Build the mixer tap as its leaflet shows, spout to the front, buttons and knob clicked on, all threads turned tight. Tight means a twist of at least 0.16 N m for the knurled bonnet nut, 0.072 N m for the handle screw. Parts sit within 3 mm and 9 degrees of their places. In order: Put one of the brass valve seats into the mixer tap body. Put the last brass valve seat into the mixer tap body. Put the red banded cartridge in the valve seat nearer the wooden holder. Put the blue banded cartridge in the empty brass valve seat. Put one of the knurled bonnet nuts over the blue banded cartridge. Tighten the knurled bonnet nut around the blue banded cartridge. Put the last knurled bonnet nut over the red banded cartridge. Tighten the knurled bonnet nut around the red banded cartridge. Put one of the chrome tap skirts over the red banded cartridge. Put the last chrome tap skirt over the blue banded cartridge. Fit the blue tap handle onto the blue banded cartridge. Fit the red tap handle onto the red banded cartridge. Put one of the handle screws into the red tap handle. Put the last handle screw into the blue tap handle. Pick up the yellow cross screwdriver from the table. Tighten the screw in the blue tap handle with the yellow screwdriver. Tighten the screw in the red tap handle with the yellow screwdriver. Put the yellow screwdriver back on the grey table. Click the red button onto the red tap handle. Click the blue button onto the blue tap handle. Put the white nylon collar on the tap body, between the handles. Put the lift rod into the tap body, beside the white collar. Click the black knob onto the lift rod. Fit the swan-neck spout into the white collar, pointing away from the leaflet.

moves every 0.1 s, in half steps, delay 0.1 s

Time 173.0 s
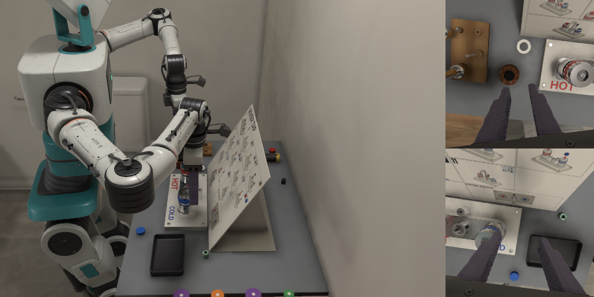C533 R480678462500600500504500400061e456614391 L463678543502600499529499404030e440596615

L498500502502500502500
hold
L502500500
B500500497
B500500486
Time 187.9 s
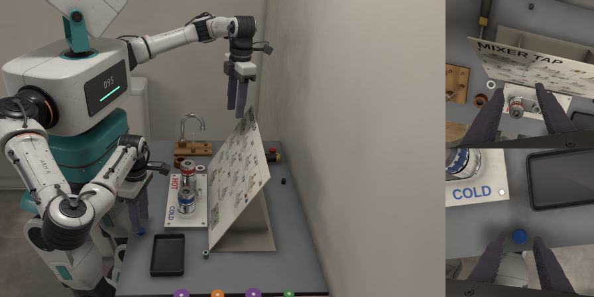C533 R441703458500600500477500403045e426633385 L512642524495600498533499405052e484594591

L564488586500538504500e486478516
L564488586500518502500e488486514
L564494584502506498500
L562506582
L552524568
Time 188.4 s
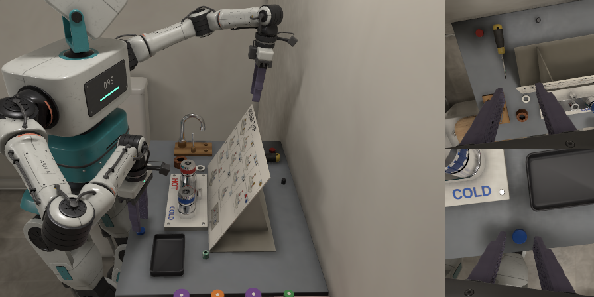C533 R441703458500600500477500403045e426633385 L529639548491600499502499400052e481591596

L536546546
L522570526
L512592514
L504604506
L502608502
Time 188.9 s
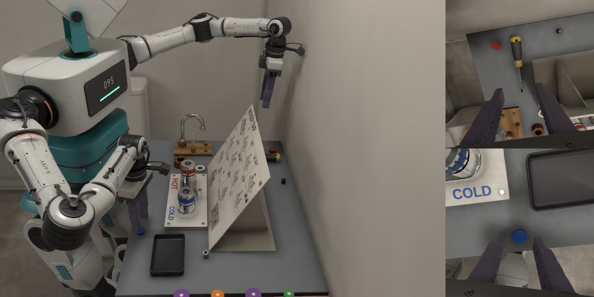C533 R441703458500600500477500403045e426633385 L538653559491600500502500400052e481598599

L500608500
L500608498
L500600500
L500588500
L500574500
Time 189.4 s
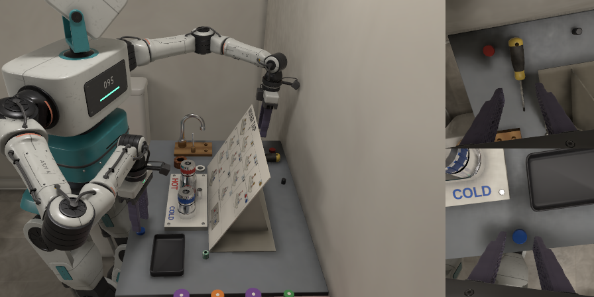C533 R441703458500600500477500403045e426633385 L538683559491600500502500400052e481609600

L500564498
L500546500
L500520500
L500504500
hold
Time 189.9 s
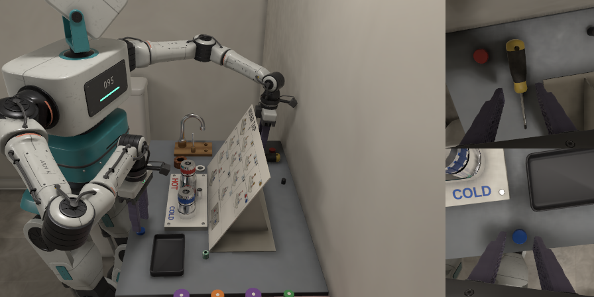C533 R441703458500600500477500403045e426633385 L538697559491600500502500400052e482615599

hold
L496518500500504500500
L492538502500506500500
L492548502
L494550500500502500500
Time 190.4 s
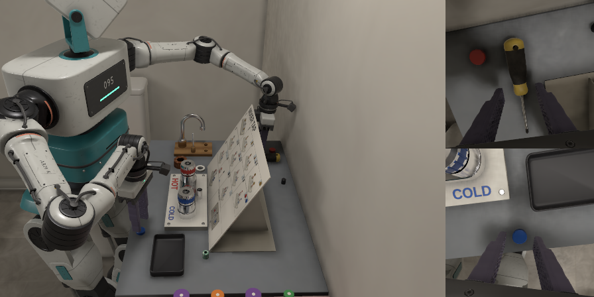C533 R441703458500600500477500403045e426633385 L537703560491600500499500400052e481617599

L496542498
L498530500
L498516502
hold
hold
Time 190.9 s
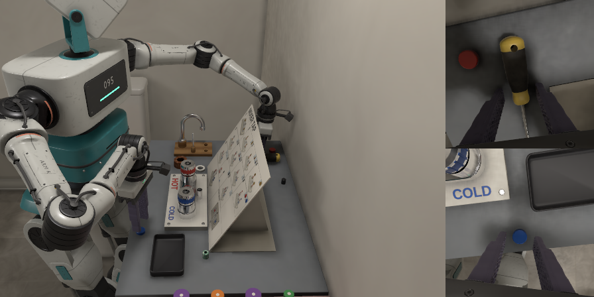C533 R441703458500600500477500403045e426633385 L536711559491600500499500400052e482621598

L500500500500500500460
L500500500500500500460
L500500500500500500460
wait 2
L500500500500500500463
L500500500
hold
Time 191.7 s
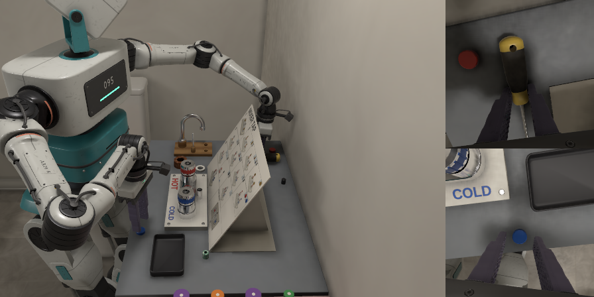C533 R441703458500600500477500403045e426633385 L536711559491600500499500400027e482621598

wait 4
R512480510500490500500 L496484500500490500500
R524456518500476500500 L490466502500474498500
R534434526500466500500 L482458504500450494500e478472538
R540420532500460500511 L470458506502428492500
R542414534500456500500 L466458506504414492500
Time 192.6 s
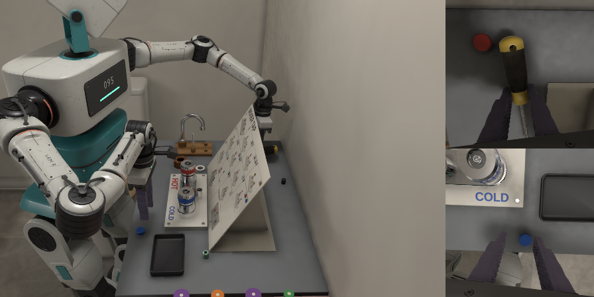C533 R447692463500600500497500400045e431628388 L533704560495600499526500404027e479617603

R542416534500454500500 L464458508504412494500
R544416532500454500500 L466460508506416494500
R544416532500456500500 L468464506508424494500
R542416534500456500500 L472468504508432496500
R542416534500456500500e526430540 L474470504508438498500
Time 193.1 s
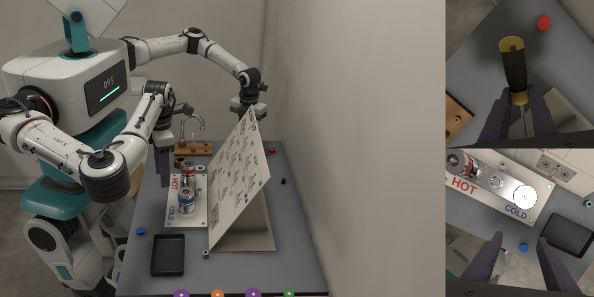C533 R459669472500600500539500408056e443615398 L524694562502600504586500449027e471613613

R544414534500456500500e520420540 L474472502508442498500e500486504
R544414532500456498500e514420542 L472470502510442498500e502484498
R544416532500454498500e510426544 L470470500512442500500
R544416532500454498500e506428548 L470470496514440500500
R544416534500456500500e502430552 L470470494516440502500
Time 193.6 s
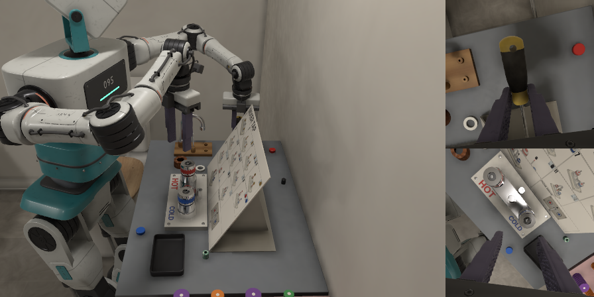C533 R471645481500600500574500432056e448595410 L516686562500599514600500502027e471610613

R544416534500456500500e496428554 L470472494516442504500
R540422530500458498500e490430552 L470472494514444506500
R536430528500462498500e488442550 L470472492514444508500
R528446522502472498500e494464542 L468474490514442510500
R520464514502482498500e494476528 L466474488514438510500
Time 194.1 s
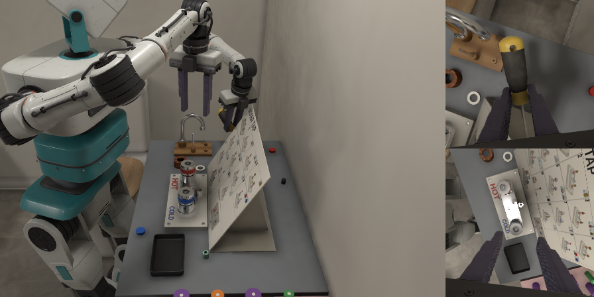C533 R481624489499600500594500465056e447576425 L508678560484596523584500554027e476607607

R510482506500490498500e496486514 L466474486514436512500
Re498494504 L466472484512438516500
R500500500 L468474482510440518500
L470476480508442516500
L470478480506444516500
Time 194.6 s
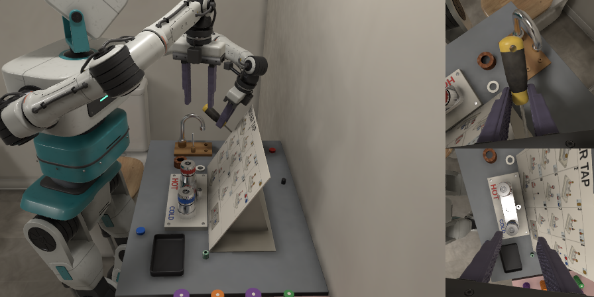C533 R483620491500600500596500471056e446573428 L499671556459590517540500592027e479606603

L470476478504444518500
L470474472502442520500
L470474468500440520500
L470474464498440522500
L472474460496440522500e472498532
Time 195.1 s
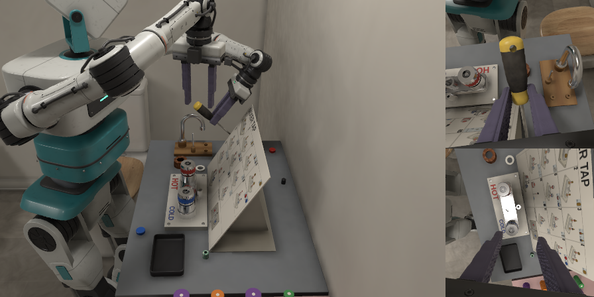C533 R483621490500600500596500470056e446573428 L491664549441580491485500599027e477607606

L476474456492440522500
L478474450490442520500
L482474438486446522500
L486476428482450524500
L492480430482460522500
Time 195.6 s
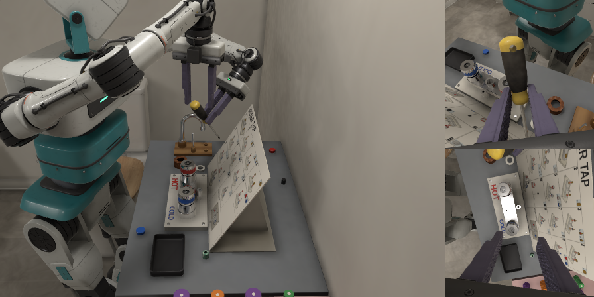C533 R483620491500600500596500470056e446573429 L484657534441565452436500577027e468609616

L496486436482470516500
L498488438482476512500
L496490440482478512500
L498490440482478512500
L500492440482478512500
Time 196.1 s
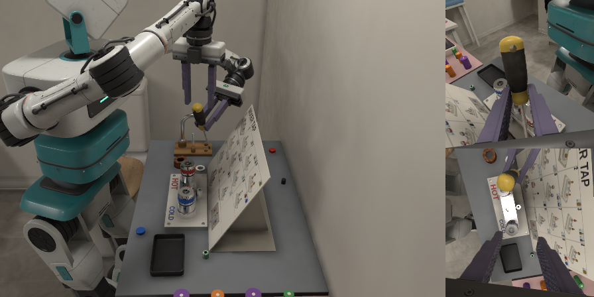C533 R483621490500600500596500470056e446573429 L483654517449546428418500558027e465612619

L500492440482478510500
L498492438482478510500
L498490424476474510500
L498488410470472510500e510524488
L500492424474478510500e516524482
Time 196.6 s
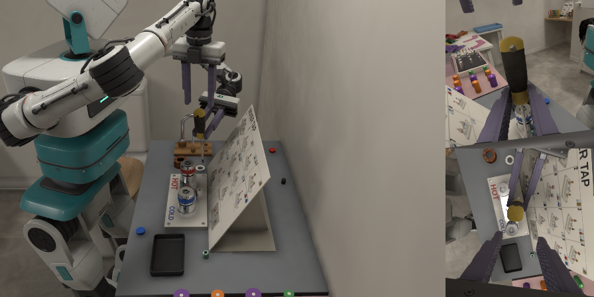C533 R483620491500600500596500470056e446573429 L483651498463525411408500538027e465616618

L500496448482486506500
L500500474490492502500
hold
hold
hold
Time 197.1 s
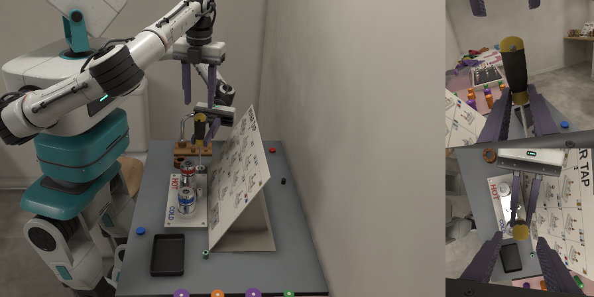C533 R483621491500600500596500470056e446573428 L483650488471513405404500529027e467620616

R502520502
R502542502
R502560502 L500500498
R502568500
R502568500
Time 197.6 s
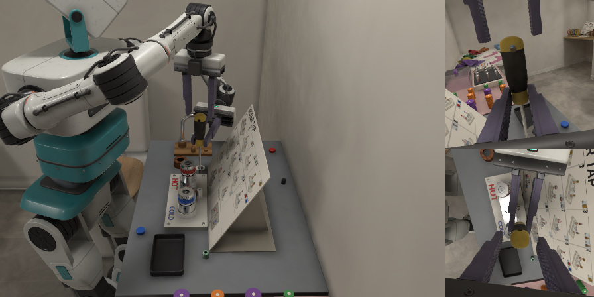C533 R484630491500600500596500470056e448577427 L483650488471513405404500529027e467620616

R500564500e508524490
R500550500
R500534500
R500518500
hold
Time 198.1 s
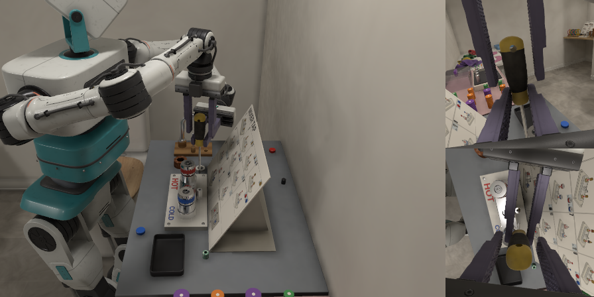C533 R484644491500600500596500470056e450583424 L483650488471513405404500529027e467621616

hold
R500498500500500500460
R500498500500500500460
R500500500500500500460
hold
R498500500500500500461
R500500500
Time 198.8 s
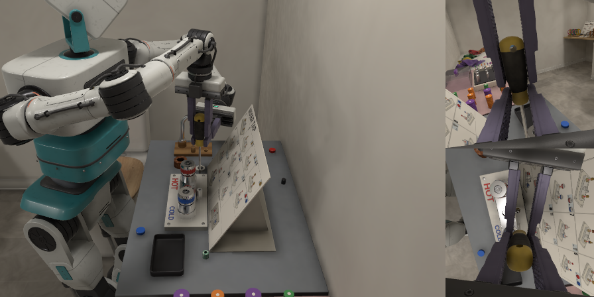C533 R484644491500600500596500470033e450584424 L483650488471513405404500529027e467621616

hold
hold
hold
hold
L498500500500500500526
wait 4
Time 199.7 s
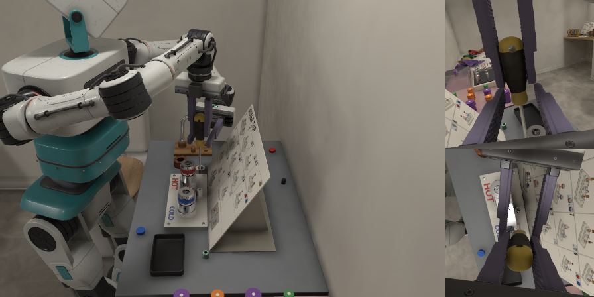C533 R484644491500600500596500470033e450584424 L482650488471513405404500529053e467621616

hold
L504498514
L512494534
L520490558
L524488580
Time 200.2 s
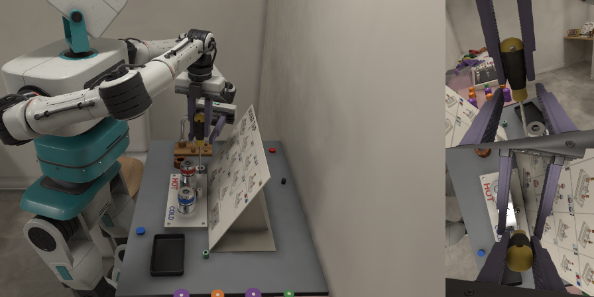C533 R484644491500600500596500470033e450584424 L484649493471513405404500529053e465620618

L526488588
L526488584
R498500498500488500500 L520490568
R494498492500464500500 L514494548
R490498484500442500500 L508496528
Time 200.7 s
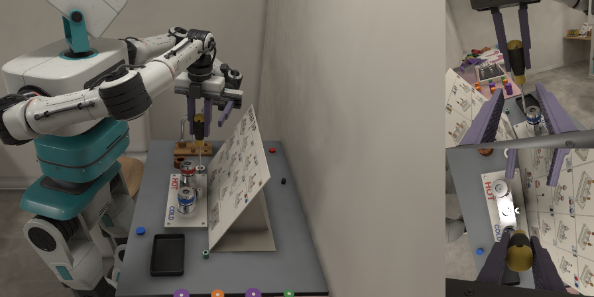C533 R483644491500600500597500478033e450584424 L491646514472514405404500529053e455616625

R488498478500424500500e496510476
R486500476500412500500e496510476 L500500502
R484500478500410502500e496514476 L500500500
R484502478500410500500e498516478
R484502478498410500500e496518476
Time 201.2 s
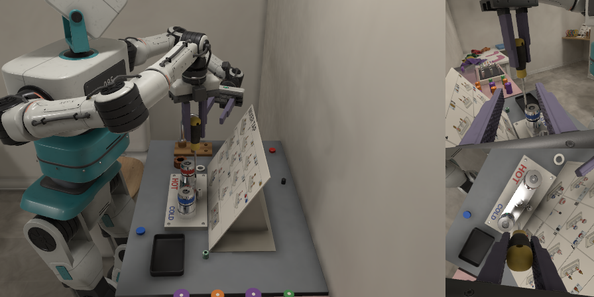C533 R480644485500600500586500551033e449587418 L491646517471513405404500529053e454616626

R484502478500408500500e496518478
R486504476500408500500e494516476
R486504476500412500500
R486508480500416500500
R488512484500430500500
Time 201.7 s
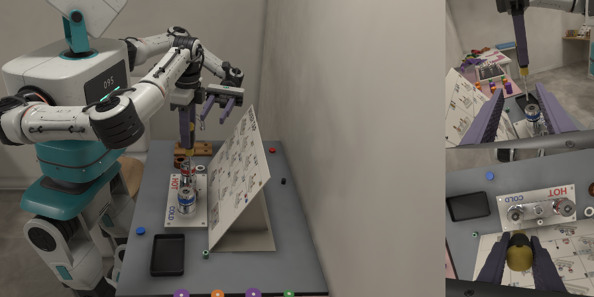C533 R475645479500600500519500598033e448592411 L491646517471513405404500529053e454616626

R492514488498450500500
R496512492498470500500
hold
hold
hold
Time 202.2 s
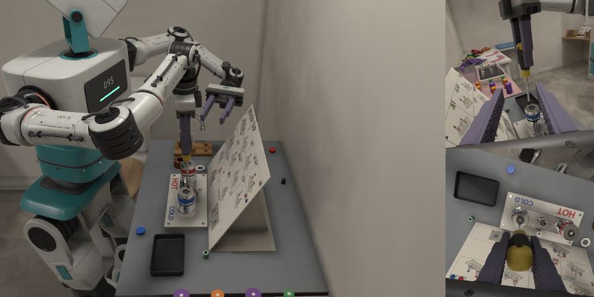C533 R474648476500600500486500599033e448596408 L491646517471513405404500529053e454616626

R496504500
R492508498502500500500
R494512498
R496514500
R498514500
R500512500
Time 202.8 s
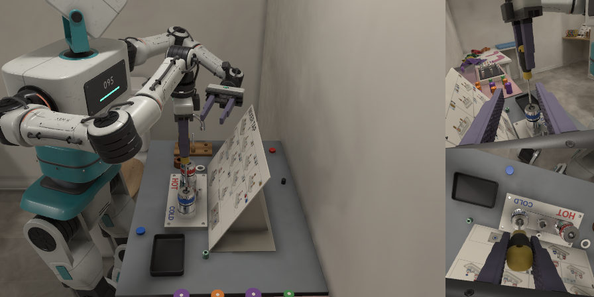C533 R473651476500600500486500599033e447598407 L491646517471513405404500529053e454616626

R500508500
hold
hold
R502504500500548500500e498490500
R502504502500596500500
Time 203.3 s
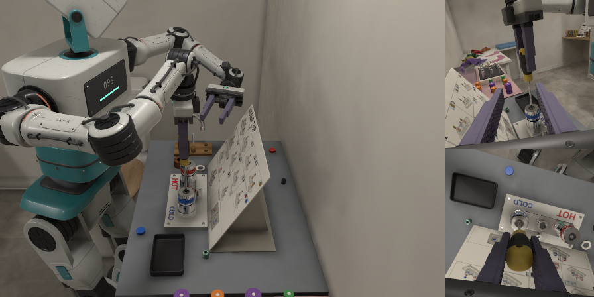C533 R472652476500600500486500599033e447599407 L491646517471513405404500529053e454616626

R502504502498612500500
R502504500498614500500e496482500
R502504500498614500500
R502504500498614500500
R502504498498616500500e496480502
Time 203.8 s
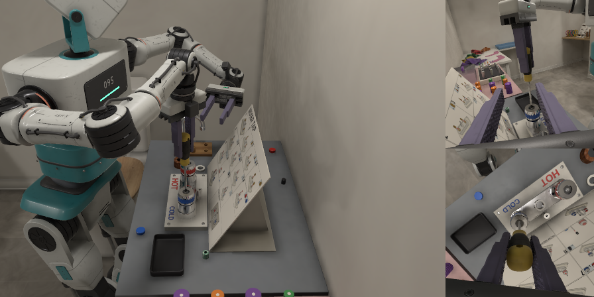C533 R473652477500600501574500567033e446595407 L491646517471513405404500529053e454616626

R502504498498616500500
R502504498498614500500e494476502
R502504498498614502500
R502504496498616502500
R500504496498616502500e494478504
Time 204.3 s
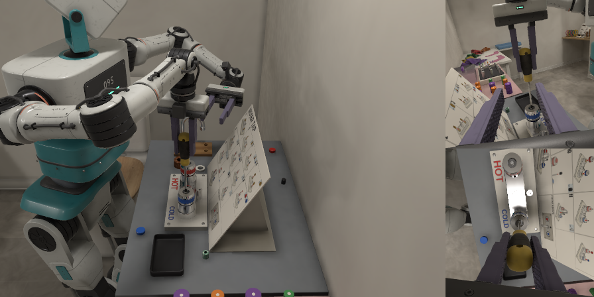C533 R474652477501600501594500467033e445589407 L491646517471513405404500529053e454616626

R500504496500614502500
R500504496500614502500
R498504496500614502500e492474504
R498504496500616502500
R498504498500616502500
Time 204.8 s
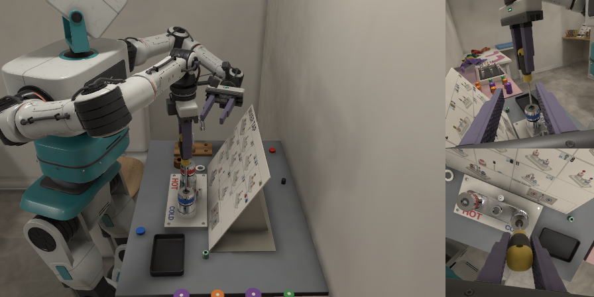C533 R474652476501600500516500401033e443583407 L491646517471513405404500529053e454616626

R498504498500614502500e490472508
R496504498500614502500
R496504498500614502500
R496504500500614502500e488472508
R496504500502606502500
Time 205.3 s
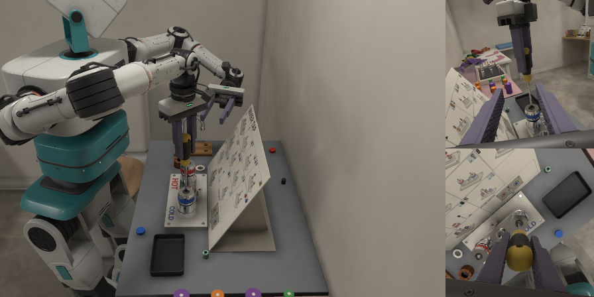C533 R474652476500600500421500439033e440576409 L491646517471513405404500529053e454616626

R498504500500566500500
R498504502500524500500
hold
hold
R500496500
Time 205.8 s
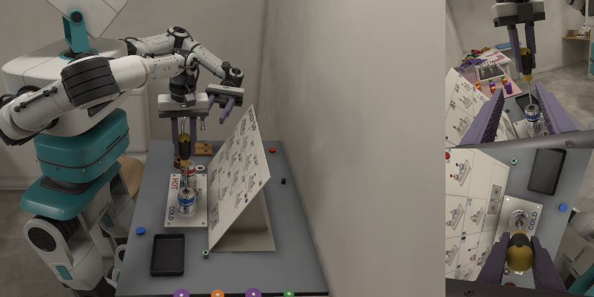C533 R473652475500600499401500486033e438572411 L491646517471513405404500529053e454616626

R500488500502492500500
R502488502502450500500
R502494502500406500500e510520494
R502500500498388500500
R502500502500386500500
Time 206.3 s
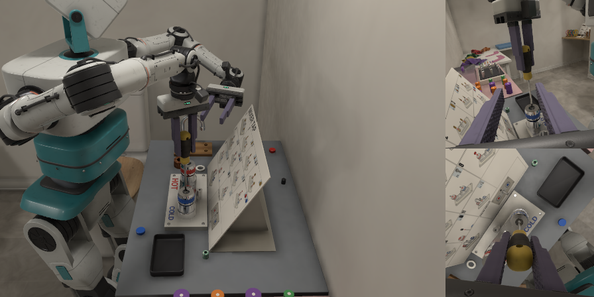C533 R474650476500600500418500442033e439574409 L491646517471513405404500529053e454616626

R502500502500384500500e512526496
R500500502500384500500
R500498504500384500500
R500500502498384500500e510524498
R500500502498384500500
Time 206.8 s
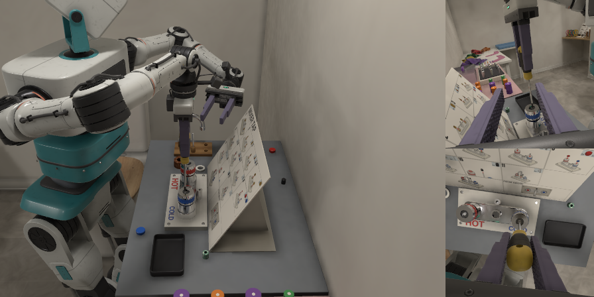C533 R474650476500600500514500401033e443582408 L491646517471513405404500529053e454616626

R498500502500384500500
R498500502500384500500e506520496
R498500500500384498500
R498500502500384500500
R498500500500384500500e506520500
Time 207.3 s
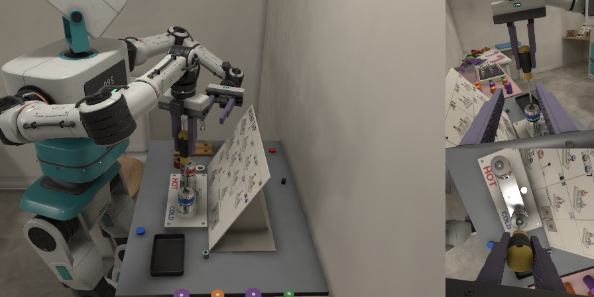C533 R473650477500600500594500467033e445588407 L491646517471513405404500529053e454616626

R498500500500382500500
R496500500500382500500
R496500500500384500500e504514500
R498500498500384500500
R498498498500384498500
